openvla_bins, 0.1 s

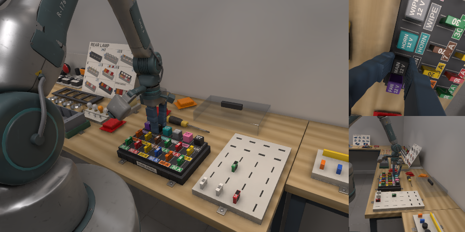R -69 49 876, 7 89 46, -58 41 -70, 24. Base. Camera 504, -9 -87 -49

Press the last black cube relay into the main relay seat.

128 128 128 128 128 128 111 128 128 128
